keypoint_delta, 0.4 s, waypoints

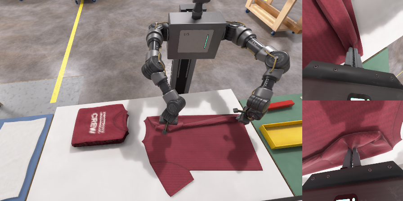R 84 918 515, 0 96 28, -99 -3 11, 4. L 574 924 556, 1 93 38, 50 -33 80, 3. Base. Camera 956, -2 79 62, 100 3 0

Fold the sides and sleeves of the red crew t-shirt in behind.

R500497503496501497505502496 L501500502497502493501499500 B500500500
